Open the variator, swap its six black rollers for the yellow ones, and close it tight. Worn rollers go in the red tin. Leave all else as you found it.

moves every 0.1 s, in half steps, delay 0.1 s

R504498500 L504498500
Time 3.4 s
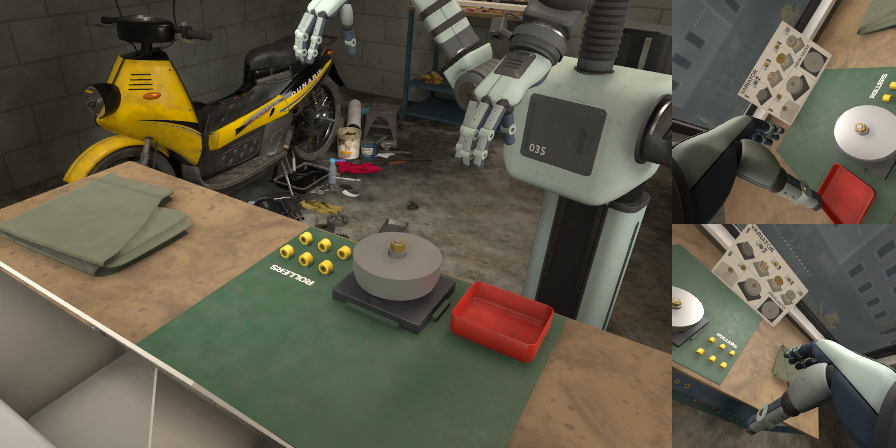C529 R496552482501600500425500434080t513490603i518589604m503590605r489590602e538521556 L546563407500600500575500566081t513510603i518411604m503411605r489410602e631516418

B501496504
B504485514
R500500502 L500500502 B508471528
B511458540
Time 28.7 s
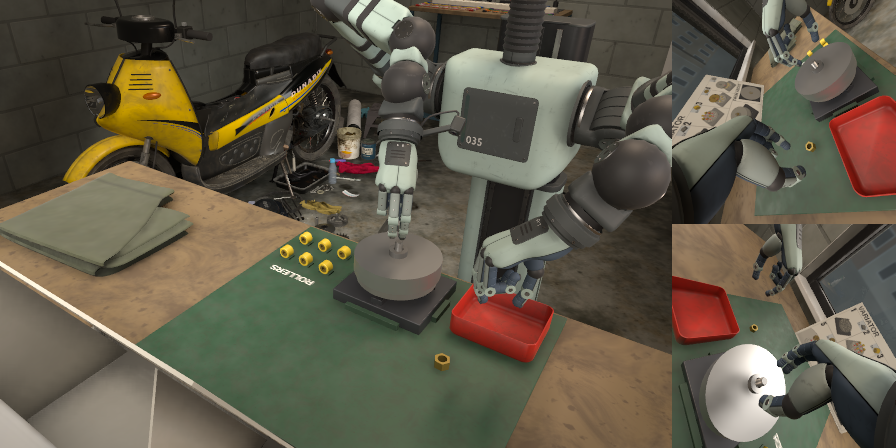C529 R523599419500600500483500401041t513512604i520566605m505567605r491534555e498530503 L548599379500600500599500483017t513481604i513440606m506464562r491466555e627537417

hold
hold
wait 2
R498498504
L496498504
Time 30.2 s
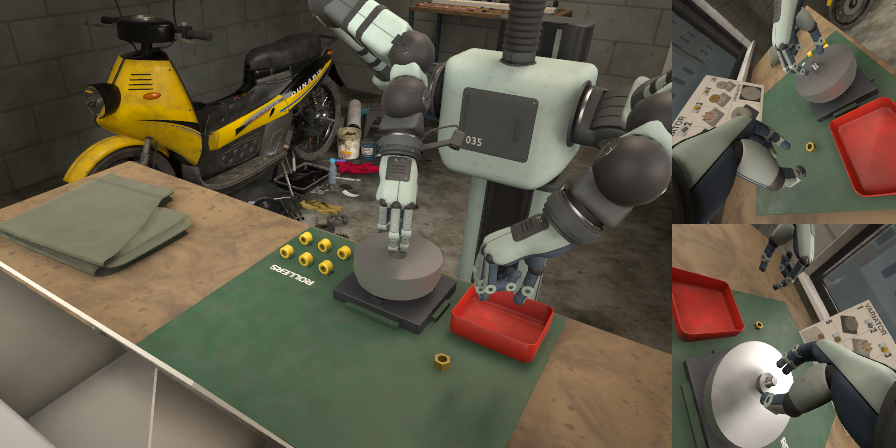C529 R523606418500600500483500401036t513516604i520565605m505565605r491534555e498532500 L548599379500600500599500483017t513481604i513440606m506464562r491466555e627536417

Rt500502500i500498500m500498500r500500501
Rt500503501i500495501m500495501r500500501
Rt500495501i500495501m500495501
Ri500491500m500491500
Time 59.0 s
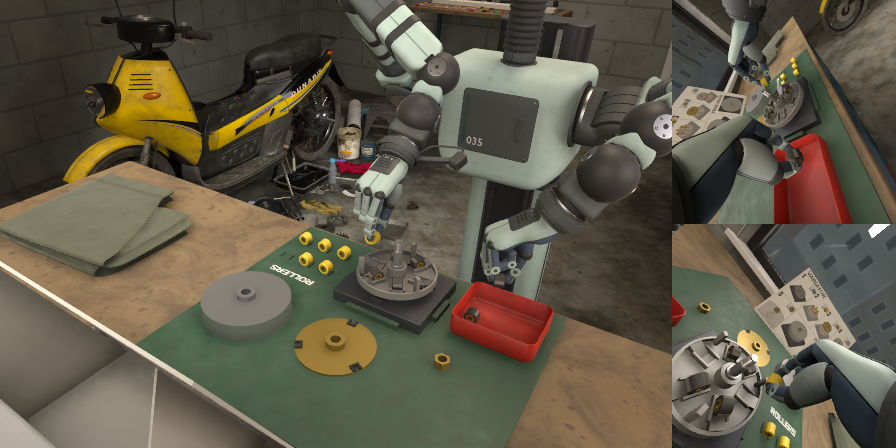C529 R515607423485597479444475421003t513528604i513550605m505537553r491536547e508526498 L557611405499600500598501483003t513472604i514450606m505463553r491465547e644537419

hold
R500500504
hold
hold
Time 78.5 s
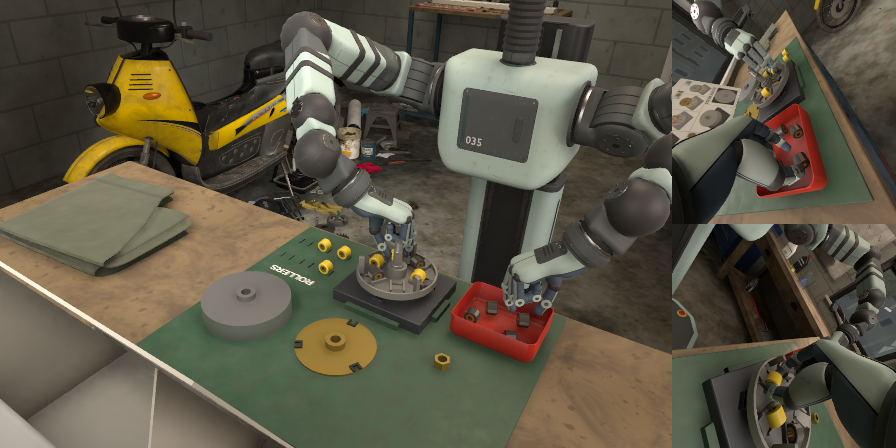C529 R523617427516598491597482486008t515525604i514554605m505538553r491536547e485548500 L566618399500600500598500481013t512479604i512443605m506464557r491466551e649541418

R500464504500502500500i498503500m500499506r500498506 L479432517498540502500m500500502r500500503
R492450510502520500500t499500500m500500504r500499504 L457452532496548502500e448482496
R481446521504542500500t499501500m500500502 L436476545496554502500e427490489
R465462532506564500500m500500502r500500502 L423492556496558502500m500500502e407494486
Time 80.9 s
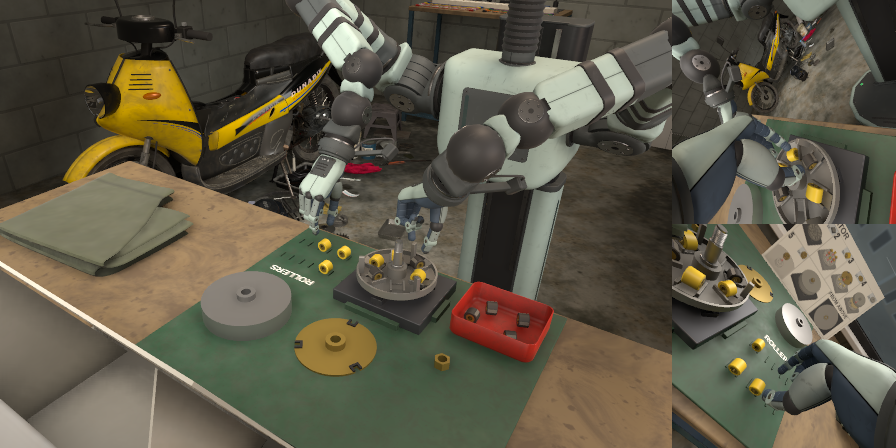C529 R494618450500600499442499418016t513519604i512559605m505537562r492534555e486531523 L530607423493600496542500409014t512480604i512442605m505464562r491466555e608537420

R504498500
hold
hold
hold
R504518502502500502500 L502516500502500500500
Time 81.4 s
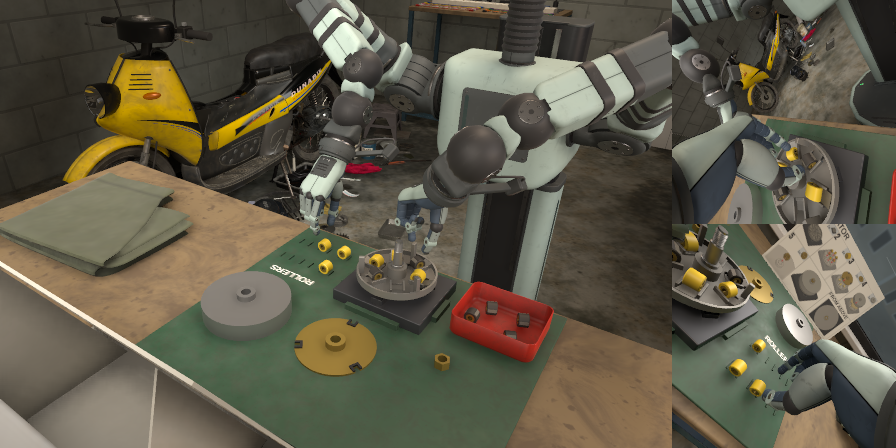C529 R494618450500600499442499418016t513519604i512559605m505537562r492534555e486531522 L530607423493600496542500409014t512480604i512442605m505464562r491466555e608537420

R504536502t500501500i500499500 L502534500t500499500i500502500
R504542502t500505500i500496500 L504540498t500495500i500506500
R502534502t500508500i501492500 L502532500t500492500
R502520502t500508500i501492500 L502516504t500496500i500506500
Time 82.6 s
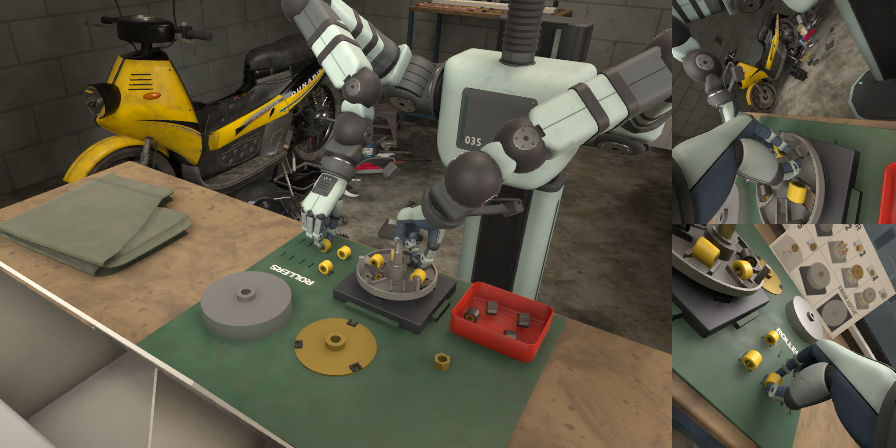C529 R495626450499600500442500418003t513528604i513550605m505537560r492534553e485534517 L530615423494600498542500409004t513473604i513450605m505463560r491466553e606540419

R502460502500496500500r500500498 L504462498m500500497r500500498
R502434502498482498500m500500497r500500498 L511454485500496500500
R504414502496464498500e480500587 L523454469502492498500m500500497r500499498
R504408502494444496500m500500498r500500498 L541470444502486496500
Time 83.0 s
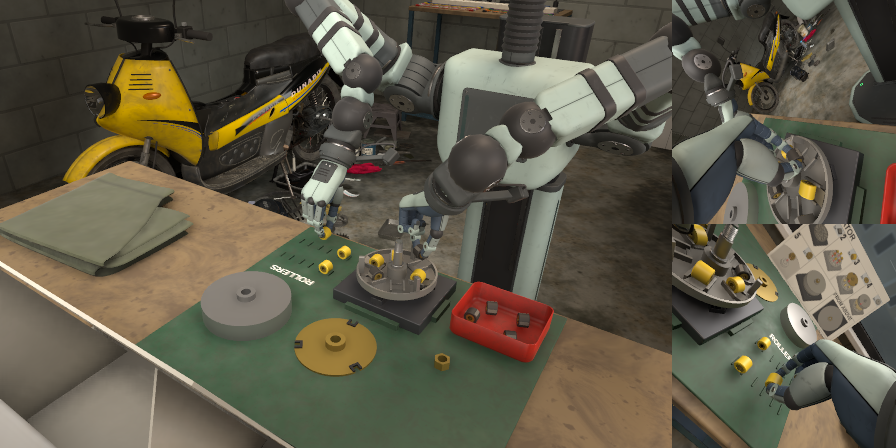C529 R495618450500600500447500415003t513528604i513550605m506537557r492534551e485531524 L531608421494600497543500410004t513473604i513450605m505463556r491466550e608537420

R506414496492428494500m500500498r500501498 L558488421502480496500
R519432473490422494500 L568498407504478496500
R534454452490422494500 L568502405504478494500
R545478436492422494500m500501498r500501499 L556514419504482494500
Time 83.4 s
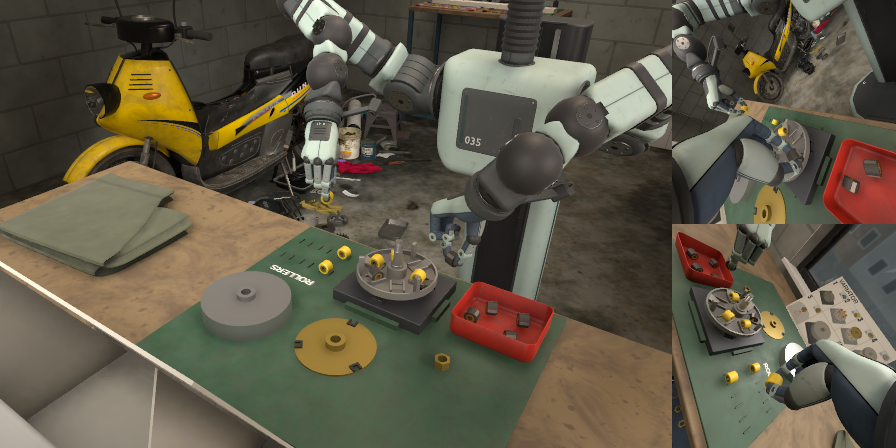C529 R496600448505600494491494401003t513528604i513550605m506537554r492534549e480536541 L542604407496600499554501416004t513473604i513450605m505463555r491465549e616537418

R549492428490420494500 L543524440502486496500
R549500428490418494500 L525532471500490498500
R549500428488418495500 L510534492
R549498428488420495500 L502522504
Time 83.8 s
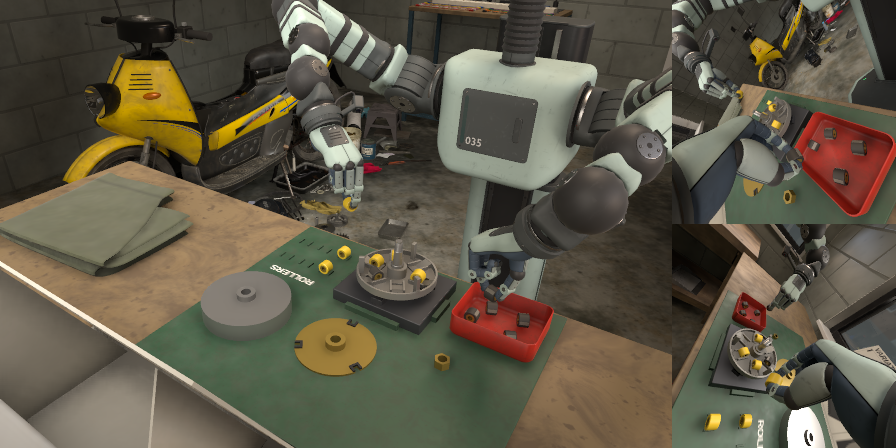C529 R506598433513599492546487412003t513528604i513550605m506538553r492535548e479539528 L551608393499600500563501423004t513473604i513450605m505463554r491465549e620540415

R549500428490422494500
R549500430490424494500
R547502434492426494500
R537520446492436494500 L502498502
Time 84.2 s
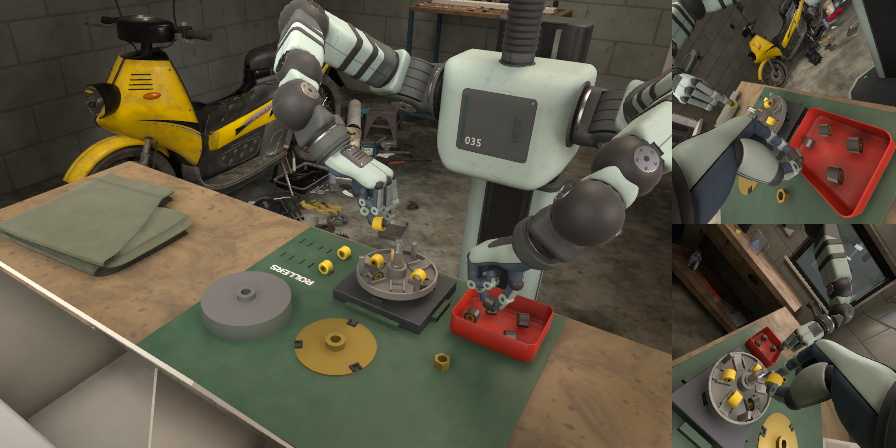C529 R516598418521598494586479453003t513528604i513550605m506538552r492535548e485544503 L551612393500600500564500423004t513473604i513450605m505463554r491465549e620541415

R526542461494448496500
R513550481496468498500
R506544496498486498500
R498526504
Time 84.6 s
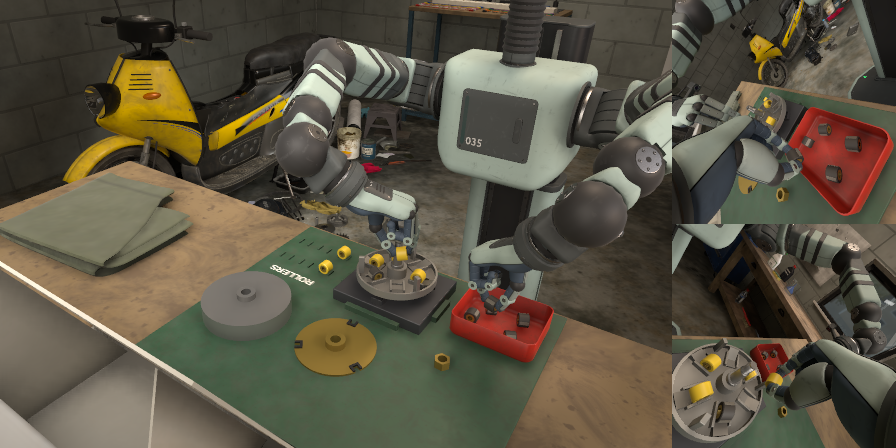C529 R522605409525597498596475490003t513528604i513550605m506538552r492535548e497557483 L551612393499600500564501423004t513473604i513450605m505463554r491465549e620541415

R498510506
hold
hold
L500500502
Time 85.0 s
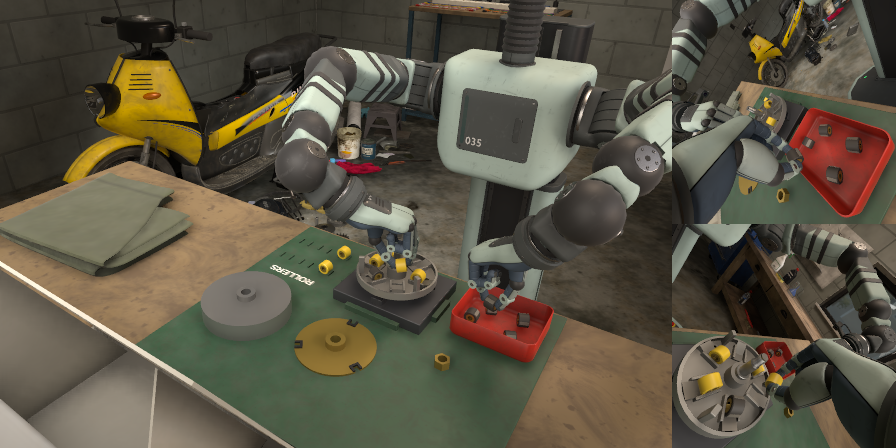C529 R522609409525597498596474491003t513528604i513550605m506538552r492535548e497559482 L551611393499600500564500423004t513473604i513450605m505463554r491465549e620541415

hold
hold
R498498506 L498498504
hold
hold
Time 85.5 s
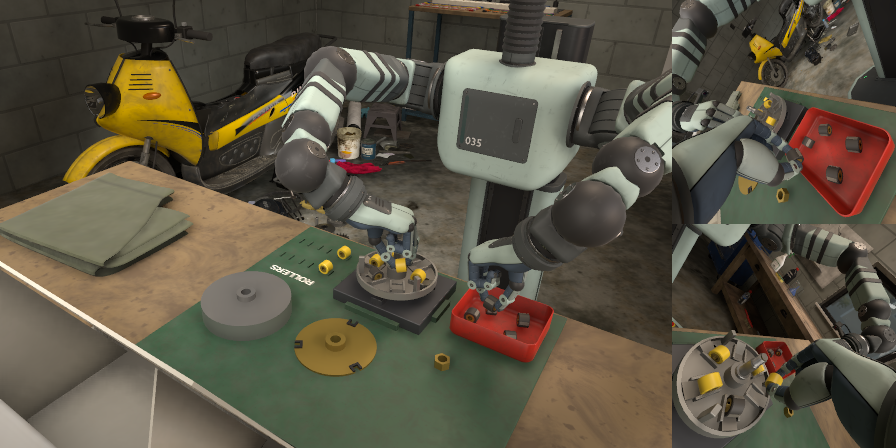C529 R522609409525597498596475491003t513528604i513550605m506538552r492535548e496559482 L551612393499600500564500423004t513473604i513450605m505463554r491465549e620541415

L500498504
hold
R502504504498500498500 L500504504
R502514504498500494500 L502516504
R502522504500500492500 L502532504
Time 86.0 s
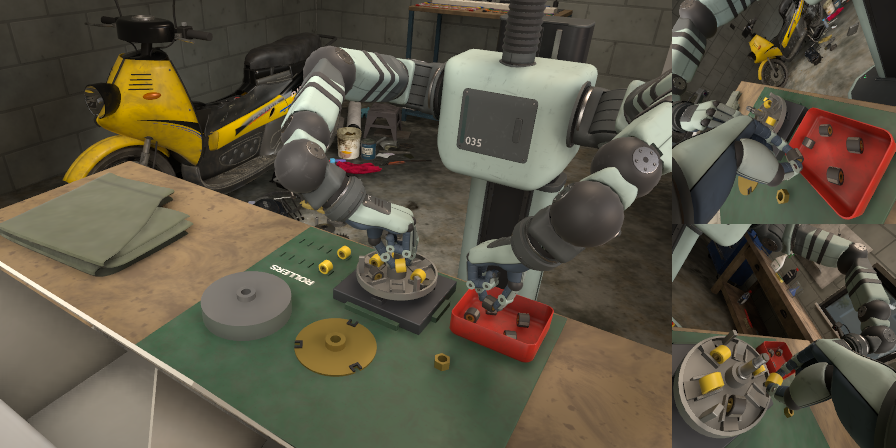C529 R522610409526596497596474491003t513528604i513550605m506538552r492535548e496559483 L550612394499600500564500423004t513473604i513450605m505463554r491465549e620541415

R500522502 L502548504
R498518502 L502552504
R490516504 L500540504
R488514505500500504500 L500524504t501496499i500503499
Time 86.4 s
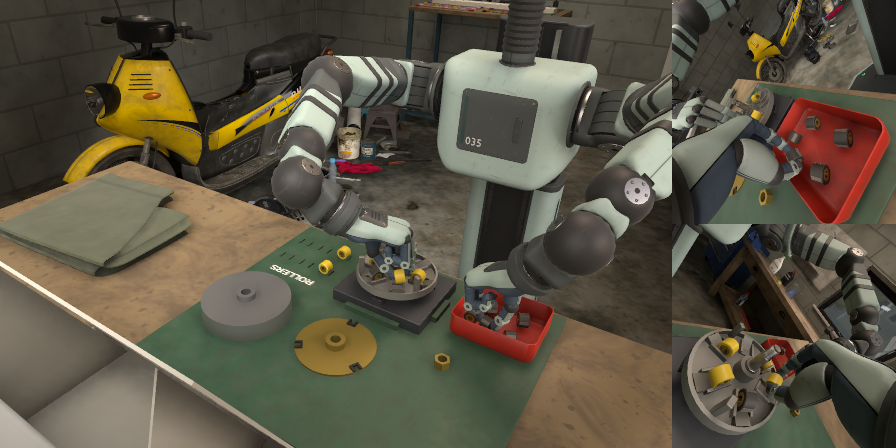C529 R522614409529596498595471491003t513528604i513550605m506538552r492535548e495563482 L551622394500600500564501423004t513473604i513450605m505463554r491465549e619545413

R498508504501500518500 L500512504t500499500i500501500
R510504504501500526500t501508498i501492498 Lt500501500i500499500
R508502504501502518500t500501500i500498500 L502500502
Rt500499500i500499500 Lt500501500i500499500
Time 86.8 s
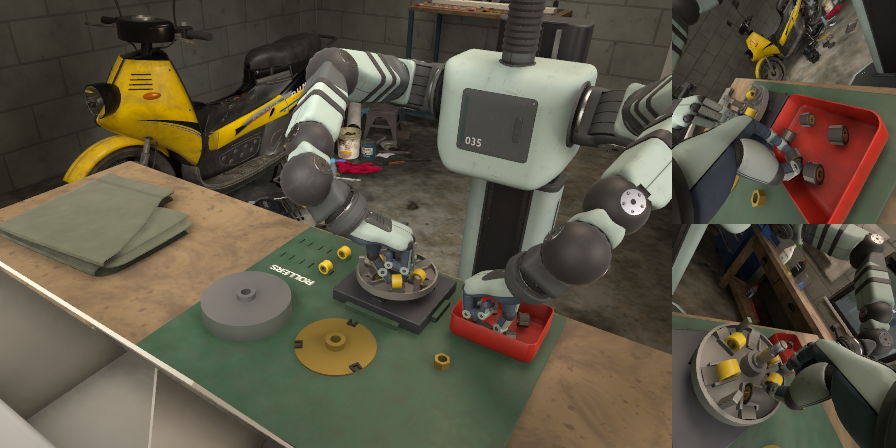C529 R522616409518598498598482491004t513528604i513551605m506538552r492535548e497560482 L551624394499600500564500423006t513474604i513448605m505463554r491465549e618546412

Rt500499500i500500499 Lt500502500i500499500
Rt500499500i500501500 Lt500504500i500496500
Rt500499500i500501500
Rt500497500i500503500 L500494502i500496500m500500502r500501502
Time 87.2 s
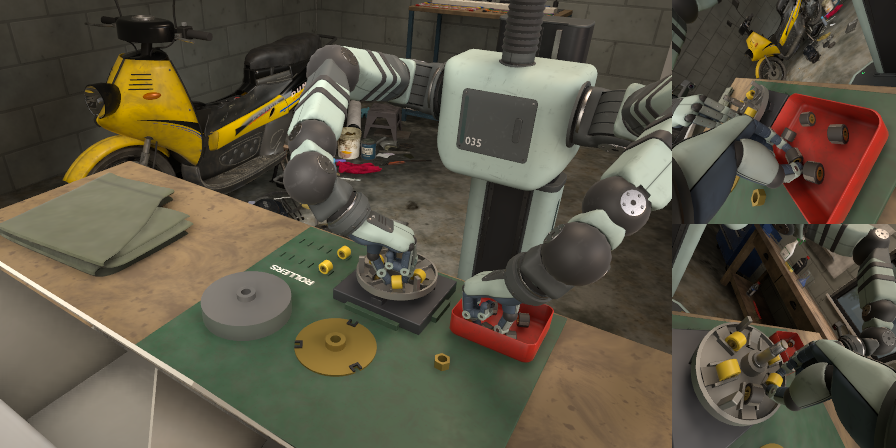C529 R521616409517599498598483490006t513526604i513553605m506538552r492535548e498558482 L551625394500600500564500423010t512477604i513446605m505463554r491465549e618547412

L500482502m500501504r500501504
R500492504500498500500m500500501r500500501 L500466502t500501500i499498500m500501506r500501505
R502474504t500498500i500502500m500499505r500499504 L500446504m500500505r500500504
R502452504500508500500t500497500i500503500r500498505 L500428502500502500500m500500502r500500503
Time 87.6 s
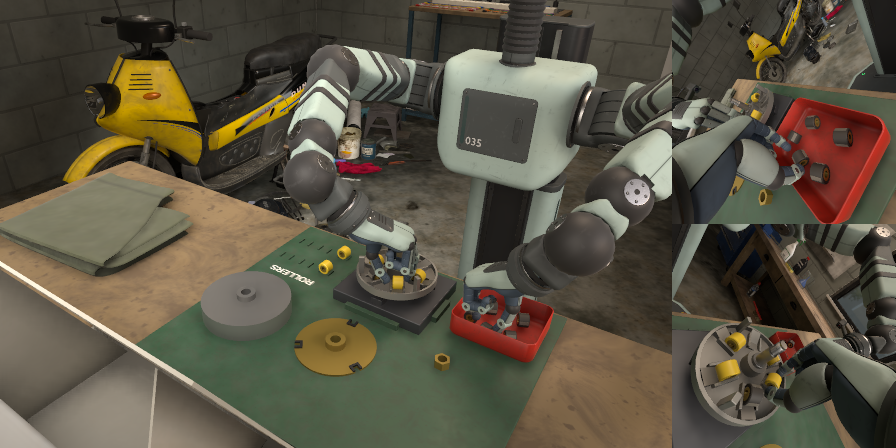C529 R521616409517599499598483491010t512523604i513555605m506538553r492535548e498558482 L551620394499600500564500423012t512479604i513443605m505464559r491466553e618545413

R500430506502530502500t500497500i500504500r500499505 L500412502500506500500m500500502
R493422514504554502500t500497500m500498504r500499504 L496408506500510500500m500500502
R477434529504572504500m500500505r500500503 L485418513500510498500
R462456542506584504500e449446599 L469440522500510498500m500499501
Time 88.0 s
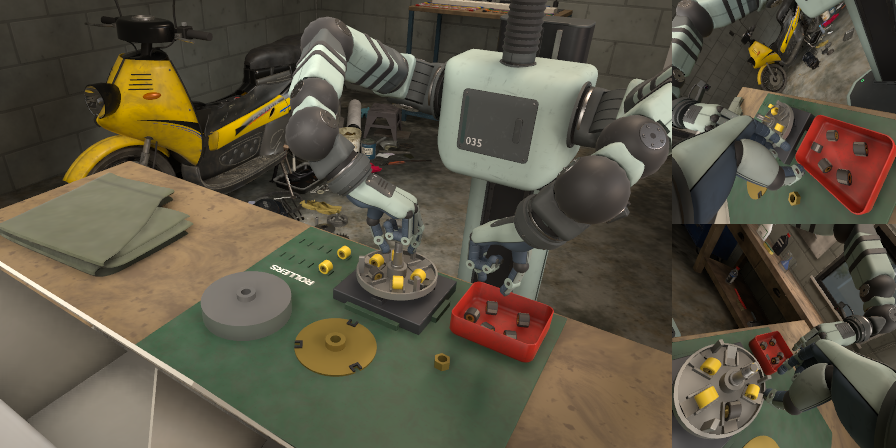C529 R521602410515599497592485465014t512520604i513559605m506536559r492534554e495548489 L550602394499600500560501420013t512479604i512442605m505464562r491466555e619539416

R450480548506586504500 L445466533500510500500
R446494553506586504500 L428486541500510500500
R444500553506586504500 L418498548500512500500
R446500553506586504500 L416498552500512500500
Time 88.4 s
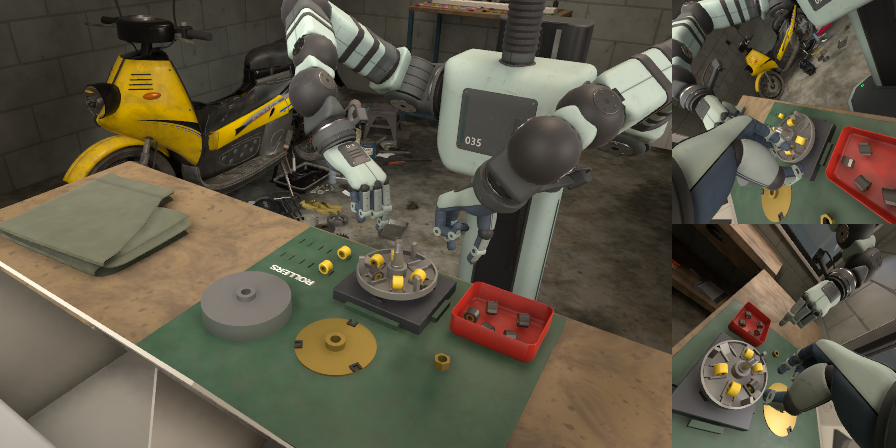C529 R510598420510599494554490416015t512520604i513559605m506537562r492534555e485539510 L538596401500600500554500416014t512479604i512442605m505464562r491466555e611537419

R448500553506586504500 L416498552500512500500
R452506548506586504500e506478534 L420502550500512500500
R456524542508588506500e514480505 L426510546500510502500
R467546530508586506500 L442520535500508502500
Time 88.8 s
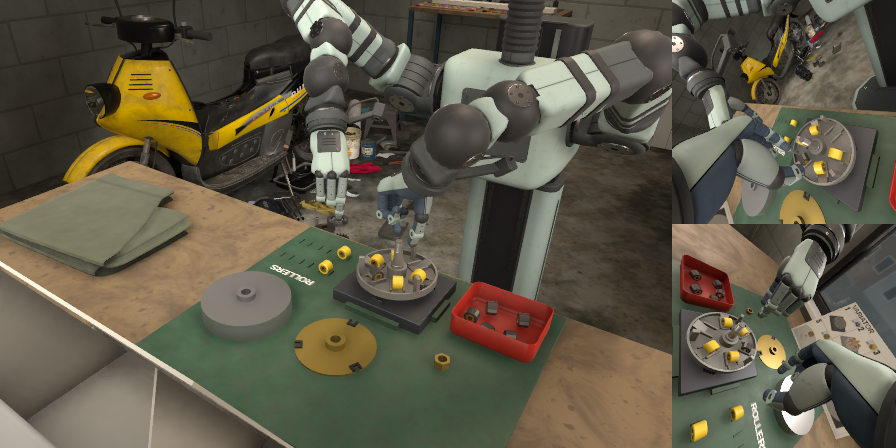C529 R499599431504600495494495400015t512520604i513559605m506537562r492534555e484533524 L520596412501600500546500411014t512479604i512442605m505464562r491466555e596542422

R485566513506582504500 L469538520
R498572502504568504500 L488546509500502500500
R506564498504538504500 L500542502
R504544500502514502500 L502528502
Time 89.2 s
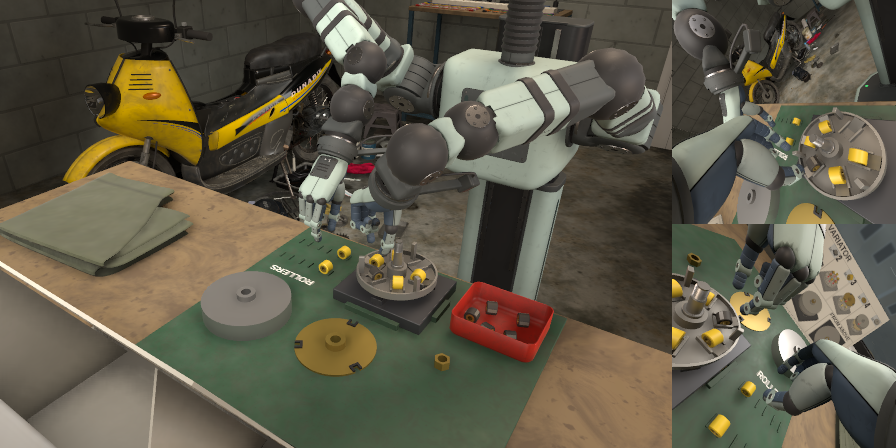C529 R495613433500600499444499417015t512520604i513559605m506537562r492534555e490531514 L513604415501600501543500410014t512479604i512442605m505464562r491466555e588548424

R500522504 L502512504
L502502504
hold
hold
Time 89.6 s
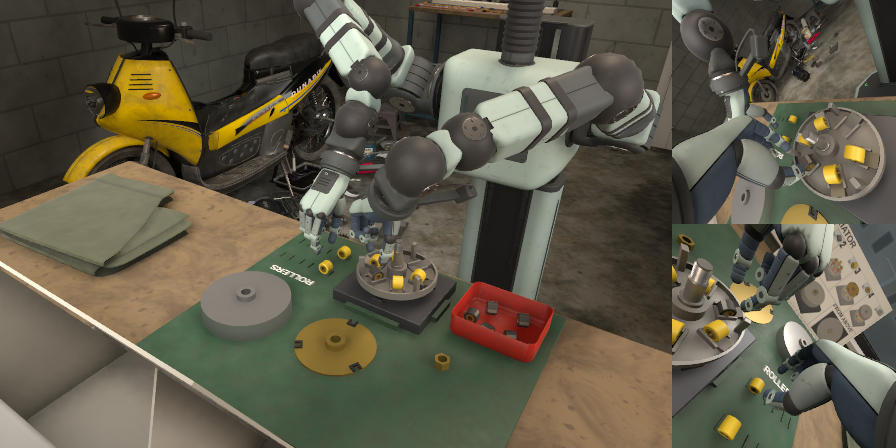C529 R495617434500600499442499419015t512520604i513559605m506537562r492534555e491532509 L513607416501600501543500410014t512479604i512442605m505464562r491466555e587549423

hold
R502500500
R504500498 L504498502
L506498500
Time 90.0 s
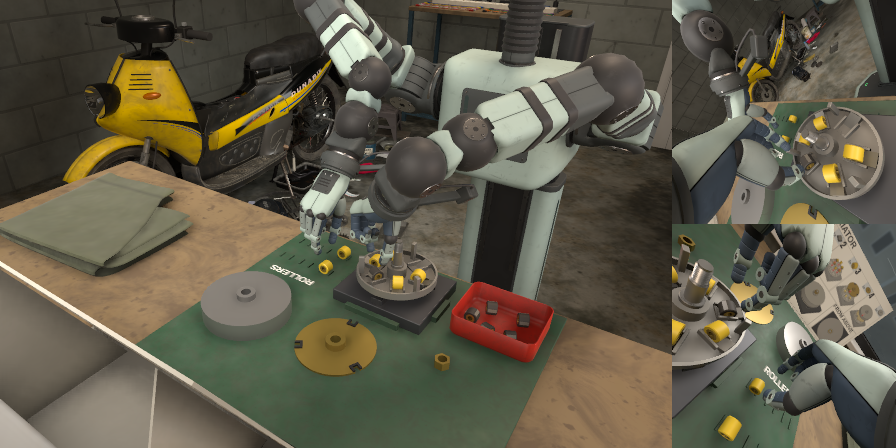C529 R495617433500600500442499419015t512520604i513559605m506537562r492534555e491532509 L513607415501600501543500410014t512479604i512442605m505464562r491466555e587549423

hold
R504498500
hold
R502500502 L502500502
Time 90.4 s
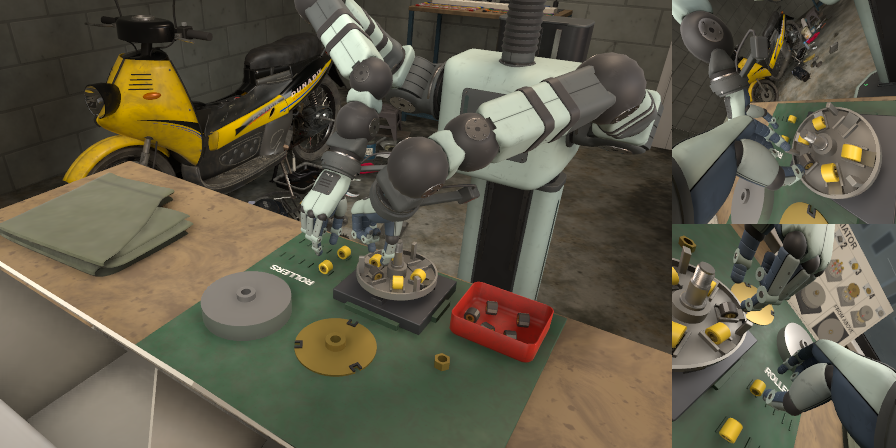C529 R496617433500600500442499418015t512520604i513559605m506537562r492534555e492532508 L514607415501600501543500410014t512479604i512442605m505464562r491466555e588549423

R502516502 L502512504498502502500
R500536502500498500500 L500530506
R500544500t501504500i500497500 L500538504498502502500t500496500i500503500
R500540500t500507500i500493500 L502534502i500507500
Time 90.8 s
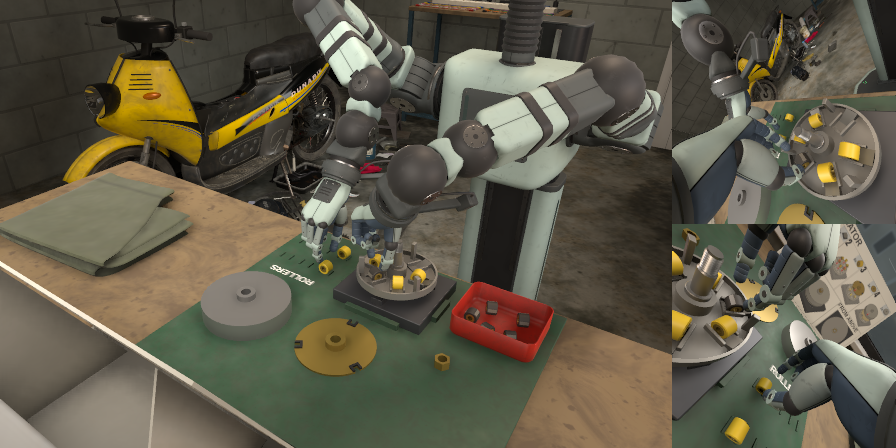C529 R496622433500600500443500418015t512520604i513559605m506537562r492534555e491534507 L514611415500600500542500409014t512479604i512442605m505464562r491466555e587550423

R502524502t500510500i500490500 L502520502500502500500t500496500i501509500
R504508502500502500500t500502500i500498500 Lt500496500i500504500
R502498502t500498500i499500500 Li500504500
R502498502500500500500t501501499i501497499 Lt501500500i500501500
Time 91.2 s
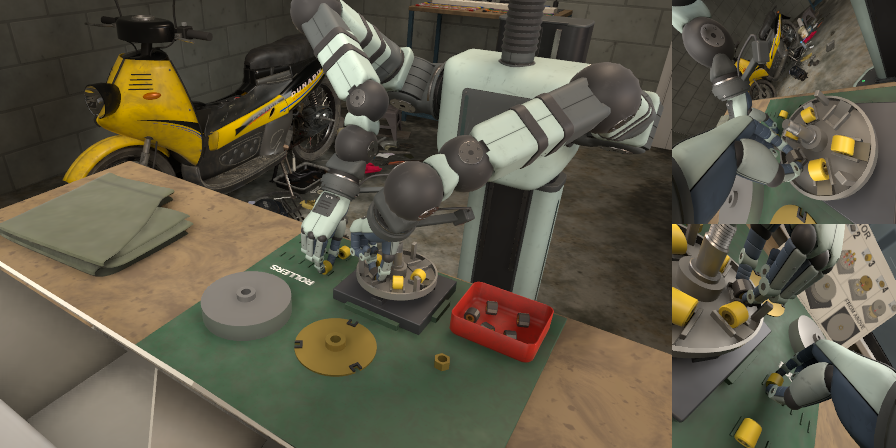C529 R496627433500600500442500418006t512526604i513553605m506537562r492534555e490537504 L513615415499600500541500409006t512475604i513449605m505463562r491466555e587552423

Rt501508498i502490498m500500499r500500498 Lt500495499i501508498m500500499r500500499
Rt501515496i502485495m500500497 Lt501489496i502513495m500500497r500500497
R502494502t501514496i502486495r500500497 L504496502t501485495i503515494
R502490502t501514496m500500497 L504490502m500500497
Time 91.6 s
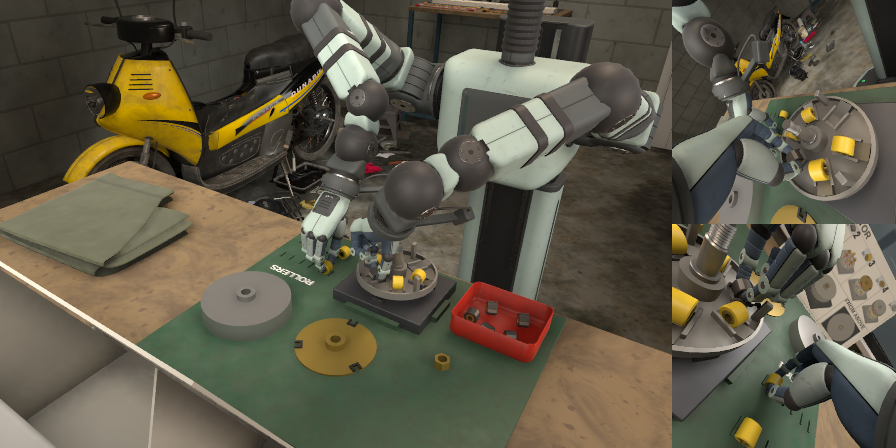C529 R496627433500600500442500418003t513527604i513550605m506537560r492534554e490537504 L513615415499600500541500409004t513474604i513451605m505463560r491466554e587552423

R502476502m500500497r500500498 L502476502t501485495i502514495m500500497r500500498
R502458502500498500500r500500498 L502460500r500500498
R502426500504484500500m500500497r500500498 L506436500500496500500m500500497r500500498
R504396500510466502500 L514418497500494500500
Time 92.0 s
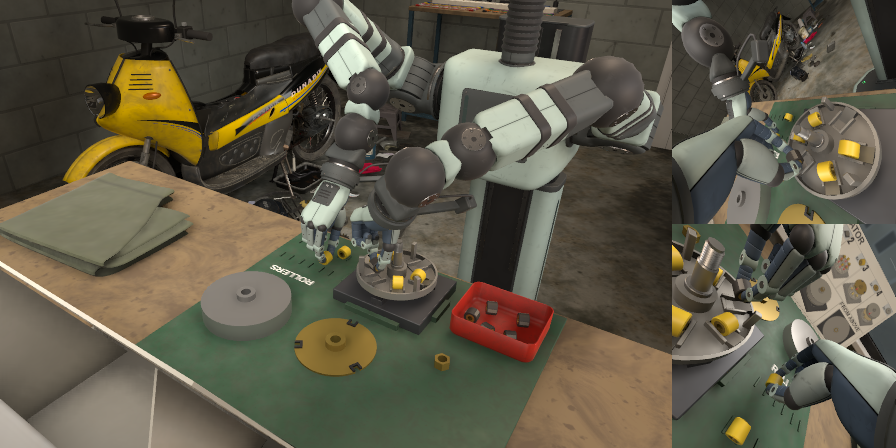C529 R496620433500600500444500417003t513528604i513550605m506537557r492534551e491534507 L513609415499600500542500409004t512473604i513451605m506463557r491466551e587550423

R516388497514452501500m500500498r500500498 L541426488500492500500m500500497r500499498
R534404492514446503500m500500498r500501498e513476525 L571454475500490500500
R567438479516440503500 L598480461500488500500
R601472467518436503500 L614494453502486500500m500499498r500499498
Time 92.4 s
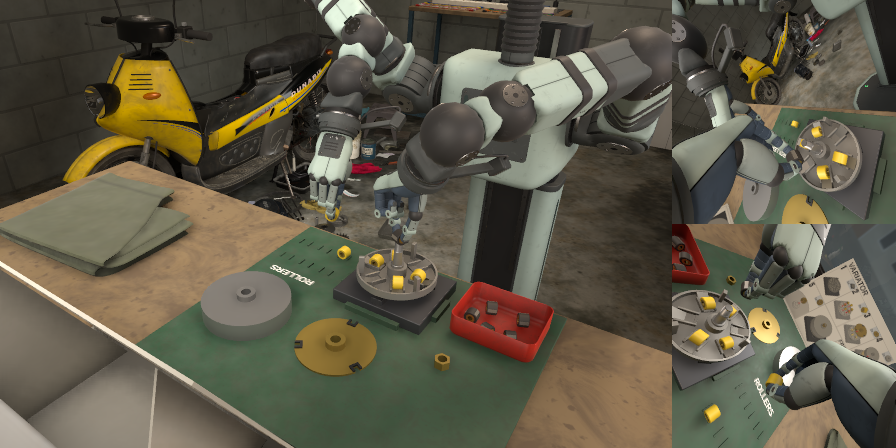C529 R500599432496600508476507403003t513528604i513550605m506537554r492534549e493527516 L523596412500600499548499412004t512473604i513451605m506463554r491465549e596541423

R622494460520432503500m500501498r500501499 L620498450502486500500
R628502460520430503500 L620500452500486500500
R607518469516438503500 L612504457500486500500
R575540478512452501500 L602512461500486500500
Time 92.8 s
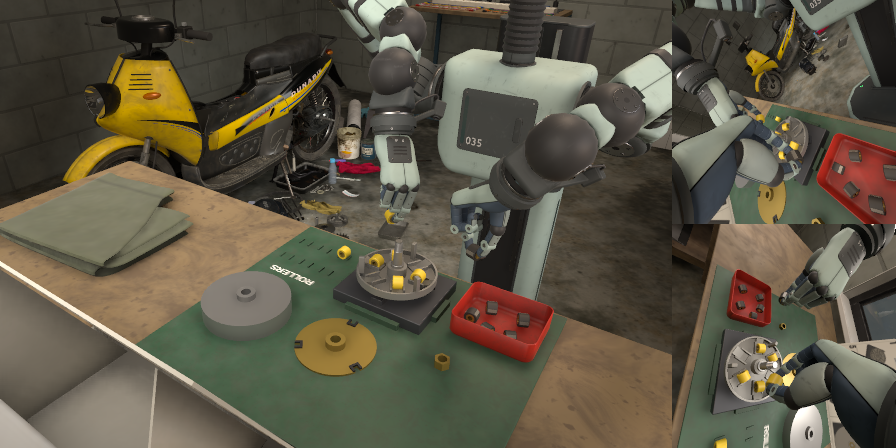C529 R524598424487597518524521405003t513528604i513550605m506538553r492535548e503525505 L548596401499600499557500418004t512473604i513451605m506462553r491465547e617534420

R538552490508472500500 L571538475500488498500
R510552498504488500500 L535566486500490498500e519522483
R496534502500496500500 L512570497
L502556502500498500500
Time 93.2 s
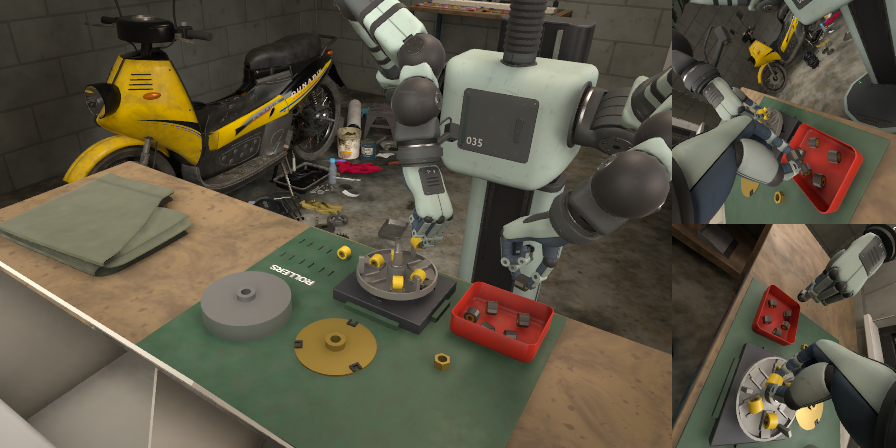C529 R532608422482596521541526413003t513528604i513550605m506538552r492536548e508528496 L561606395499600500563500423004t512473604i513451605m506462553r491465547e628534419

L500530504
L500510504498498500500
Lt503486495r500499499
hold
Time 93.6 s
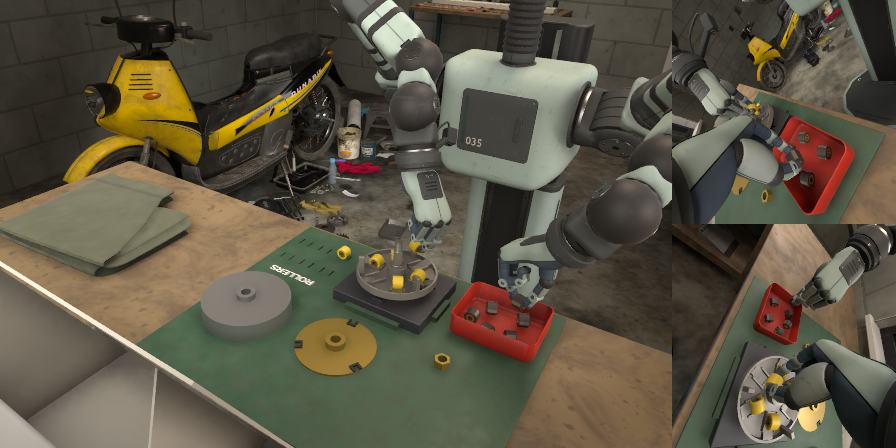C529 R531609422482596520541526413003t513528604i513550605m506538552r492536548e507529495 L561612395499600500564500423004t512473604i513451605m506462553r491465547e628537417

hold
L500498502
hold
R498500506 L498496504
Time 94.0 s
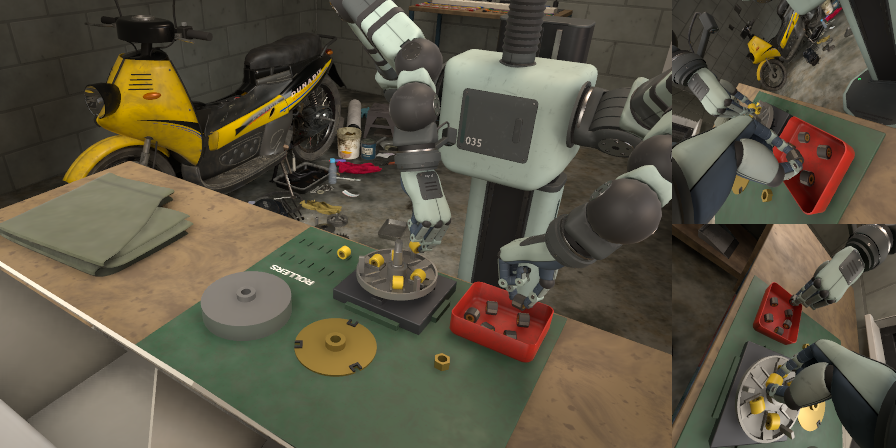C529 R531609422483596520541526413003t513528604i513550605m506538552r492536548e507529495 L561612395499600499564500423004t513473604i513451605m506462553r491464546e628537417

hold
hold
R498498502
hold
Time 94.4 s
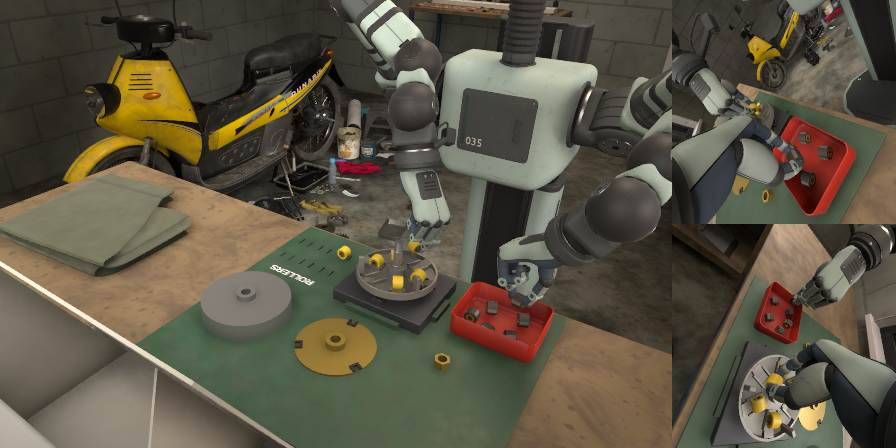C529 R531609422483596520541526413003t513528604i513550605m506538552r492536548e507529496 L561612395499600499564500423004t513473604i513451605m506462553r491464546e628537417

R500502502498502500500 L500502502
R504512504496506500500 L498514502
R504520504496506500500 L498528502
R502520504498504500500 L498542502
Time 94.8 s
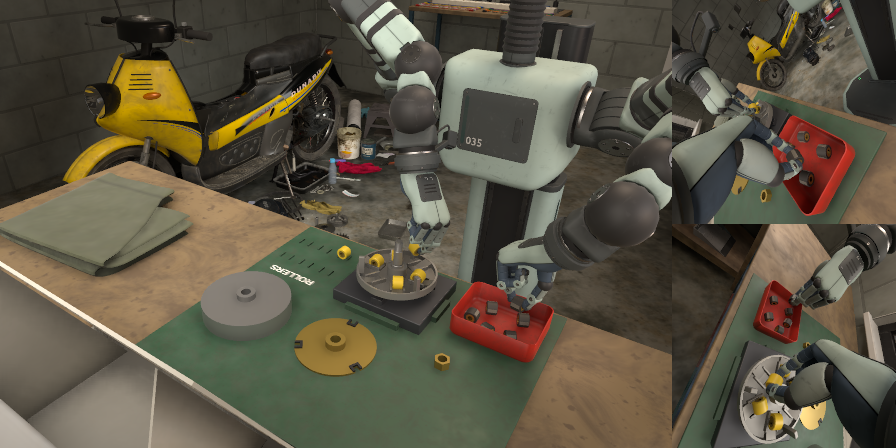C529 R531611422483597519539525411003t513528604i513550605m506538552r492536548e507529496 L561614395499600499564500423004t513473604i513451605m506462553r491464546e627537417

R502520500 L498548502
R506516492t502514495r500501499 L500540504
R506514490496500498500e493518484 L500526504t501491498i502510497
R500510502484500493500 L500510504500502500500t500498499i500502499
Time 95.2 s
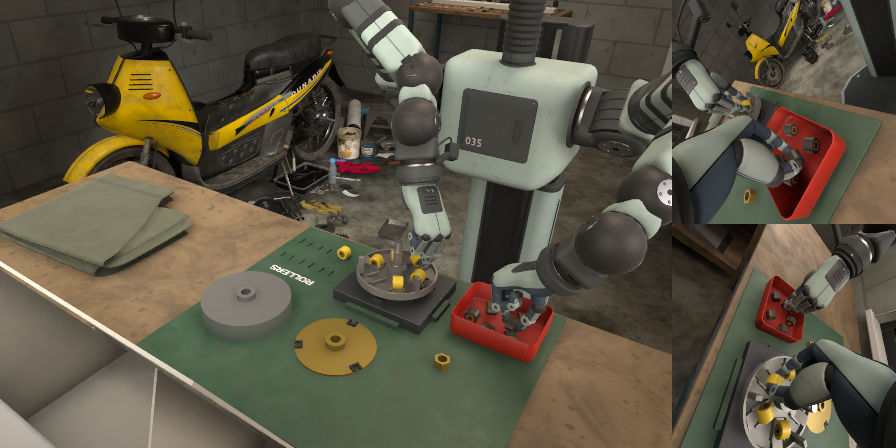C529 R532615421483597519538524411003t513528604i513550605m506538552r492536547e507531493 L560623395499600499564500423004t513473604i513451605m506462553r491464546e625541414

R497506512475500489500t501509497i501492497 Lt500501500i500499500
R496502510t500503500i500499500
R498500504494502496500t500501500i500501500 Lt500501500i500499500
Rt500499500 L502500500500498500500i500499500
